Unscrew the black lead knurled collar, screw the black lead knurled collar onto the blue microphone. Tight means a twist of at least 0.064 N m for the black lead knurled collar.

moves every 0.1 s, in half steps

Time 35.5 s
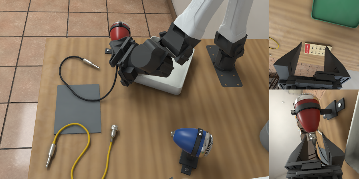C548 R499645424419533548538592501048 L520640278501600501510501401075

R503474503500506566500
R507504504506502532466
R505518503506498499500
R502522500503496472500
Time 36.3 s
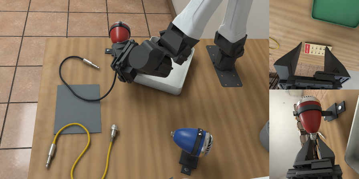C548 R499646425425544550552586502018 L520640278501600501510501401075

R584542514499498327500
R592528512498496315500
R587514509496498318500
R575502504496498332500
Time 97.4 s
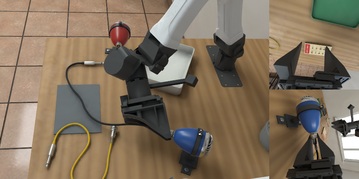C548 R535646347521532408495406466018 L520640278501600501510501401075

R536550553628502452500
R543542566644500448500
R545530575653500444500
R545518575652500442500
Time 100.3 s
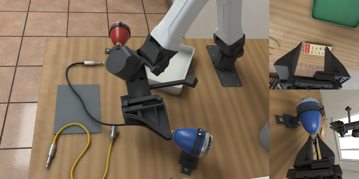C548 R536645347521528406497404471018 L520640278501600501510501401075

R535552549628502452494
R542546562644502450500
R545534573655500445500
R544520571655500445500
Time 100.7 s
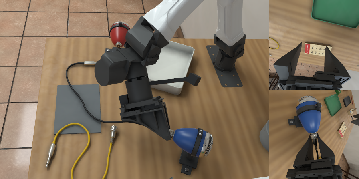C548 R535647347527566430482432429018 L520640278501600501510501401075

R536508563646500448500
R520506540610502462500
R501504512563502480530
R479492481493500506500
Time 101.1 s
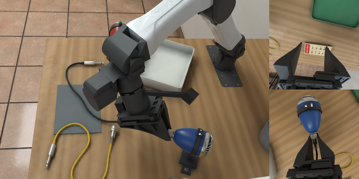C548 R536649349540587471475480405027 L520640278501600501510501401075

R460480456432496531500
R461468450384492547500
R462444454352488561500
R461418460342488568500
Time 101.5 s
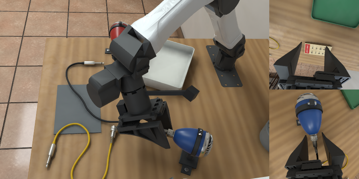C548 R535651347533579448476454414048 L520640278501600501510501401075

R467406465346486569500
R484412475361484563500
R497424486380484554500
R508440498401486543500
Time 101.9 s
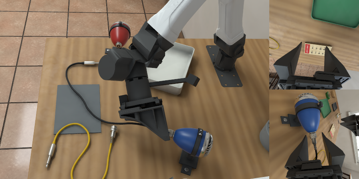C548 R533647346520547414491414451048 L520640278501600501510501401075

R511454503421488532500
R510472506447492519500
R507500504473496507466
R507520502502500493500
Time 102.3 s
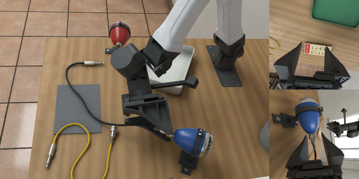C548 R535644347518519404503402481046 L520640278501600501510501401075

R509528502528502487500
R515532511554500476500
R522542523583502467500
R529548536609504459494
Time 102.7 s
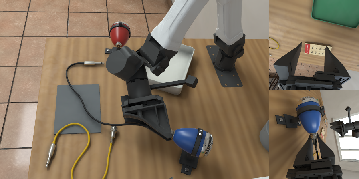C548 R536645346521524405499403475018 L520640278501600501510501401075

R535550549628502452500
R540544562646502448500
R544532571655500445500
R542518572655500445500
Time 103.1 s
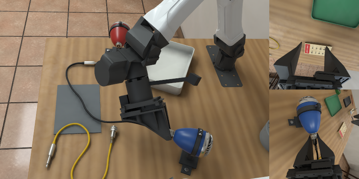C548 R536647347528566431482433428018 L520640278501600501510501401075

R537508565644502450500
R520506540610502462500
R504506516570502476500
R499504506
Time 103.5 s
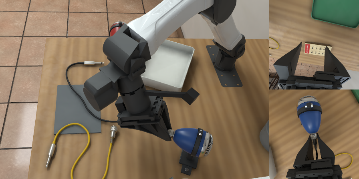C548 R536649348539586468475477406018 L520640278501600501510501401075

R499502504521502493500
hold
hold
R475492475460498520530
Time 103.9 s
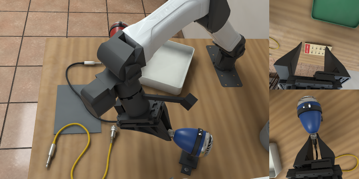C548 R536649349543588478474488404018 L520640278501600501510501401075

R455480451413496538500
R454462446369490555500
R452434446344488567500
R455414451337488573500
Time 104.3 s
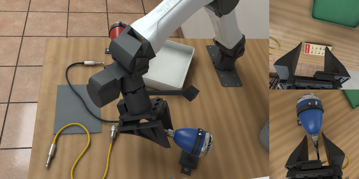C548 R535651348533579449476455414048 L520640278501600501510501401075

R468410461344486569500
R486416475361484563500
R497426486379484553500
R506440499401486543500
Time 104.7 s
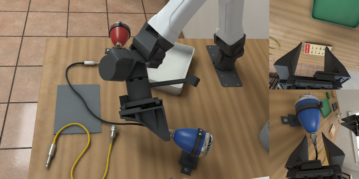C548 R534647346519543412492411455048 L520640278501600501510501401075

R509452504422488534500
R510470506445492520500
R508498506472496505466
R507518504502500493500
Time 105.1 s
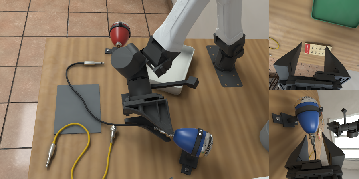C548 R535644347518519404503402481048 L520640278501600501510501401075

R507528504527502485500
R514532513556502478500
R523540525583502467500
R528548538609504459500
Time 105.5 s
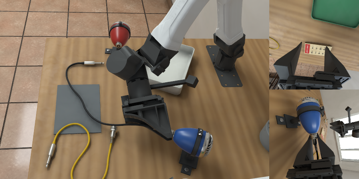C548 R536645347521524405499403475018 L520640278501600501510501401075

R535550551628502452494
R541542564646502448500
R545530573655500445500
R543518574655500443500
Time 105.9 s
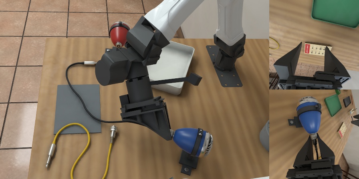C548 R536647347527567431482433428018 L520640278501600501510501401075

R537506565646502448500
R522504540610502461500
R505502511563502480530
R481492482495500505500
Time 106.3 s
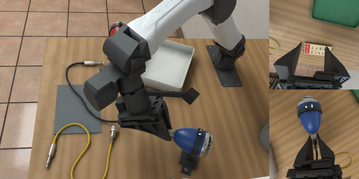C548 R536649348540587471475480405025 L520640278501600501510501401075

R463480458432496531500
R462468454384492547500
R462442456352488561500
R461418460342488568500
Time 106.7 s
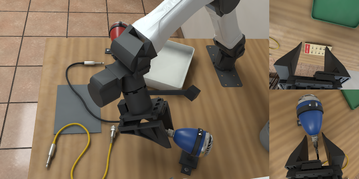C548 R536651348533579449476454414048 L520640278501600501510501401075

R466408463346486569500
R483414473361484563500
R496426484380484554500
R507442496401486543500
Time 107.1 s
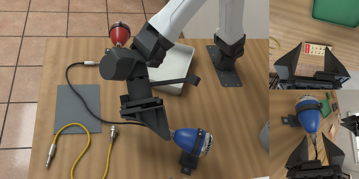C548 R534647346519543412493411455048 L520640278501600501510501401075

R511454503421490532500
R510472506445492520500
R508498506472496505466
R505518505502500493500
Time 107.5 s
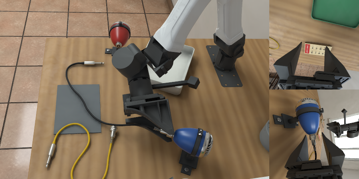C548 R536645347518518403503402482042 L520640278501600501510501401075

R505526503528502487500
R513532511556502476500
R522542523584502467500
R528550538609504459500
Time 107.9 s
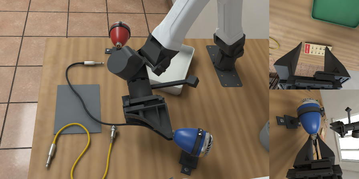C548 R536645347521524405499403475018 L520640278501600501510501401075

R533552552628504452494
R538544563646502448500
R543532574655500445500
R539520573655500443500
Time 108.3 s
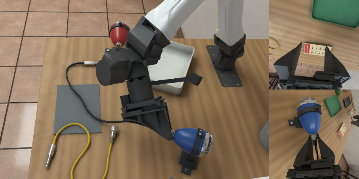C548 R536647347528566430482432428018 L520640278501600501510501401075

R533510566646502449500
R518506541610502462500
R504504516573502478500
R499502506541502490500
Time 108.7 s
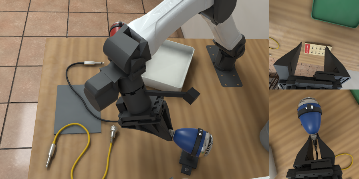C548 R536649348541587471474481405018 L520640278501600501510501401075

hold
hold
hold
R472494478460498520530
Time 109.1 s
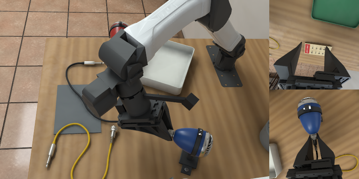C548 R537649349542588477474488404018 L520640278501600501510501401075

R452484456415494538500
R450466448371490554500
R450436448344486567500
R457416453336486571500
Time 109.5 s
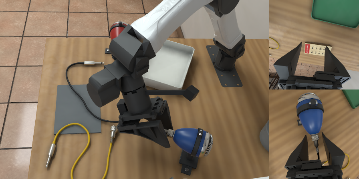C548 R535651348533579449476455414048 L520640278501600501510501401075

R470408460344486569500
R487414474361484561500
R497424486380484554500
R505438497401486543500
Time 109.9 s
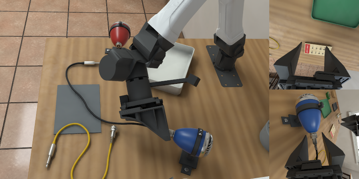C548 R534647346519543412492411455048 L520640278501600501510501401075

R509452502422488534500
R507472504445492520500
R505500505472496505466
R505520505502500493500
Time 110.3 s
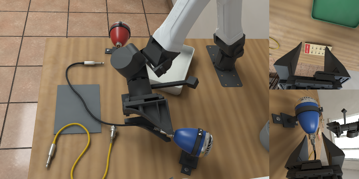C548 R535645347519518403503402482042 L520640278501600501510501401075

R507526504527502485500
R514530513556502478500
R523540525583502467500
R528548538609504459500
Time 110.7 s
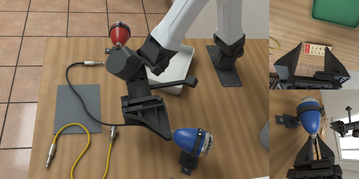C548 R536645346521525405498403474018 L520640278501600501510501401075

R535550551628502452494
R541544564644502448500
R545532575655500445500
R543518574653500444500
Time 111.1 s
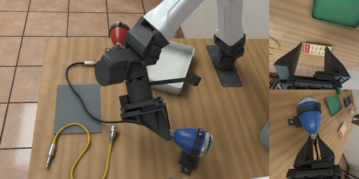C548 R535648347527567431482433428018 L520640278501600501510501401075

R537508567644502448500
R521504544610502461500
R505504519572502476500
R500502510542502486500
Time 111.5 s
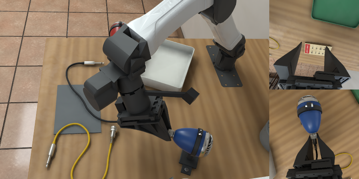C548 R536649349540587471475480405018 L520640278501600501510501401075

hold
R499498506512502497500
hold
hold
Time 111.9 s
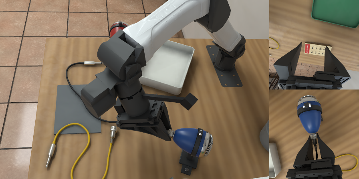C548 R536649349542588477474488404018 L520640278501600501510501401075

R478490477459498518530
R459478452415496538500
R456462445371492554500
R453434444344488567500
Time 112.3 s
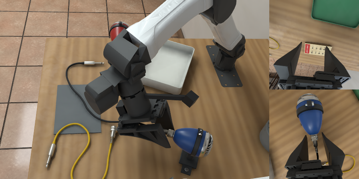C548 R536651348538584462475470408048 L520640278501600501510501401075

R455416449336486571500
R468410461344484569500
R484416475363484561500
R499424488381484552500
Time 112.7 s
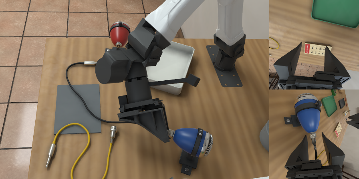C548 R533647346522557421487421440048 L520640278501600501510501401075

R506436499401486543500
R509450504420490534500
R508470506445492520500
R507494504469496508464
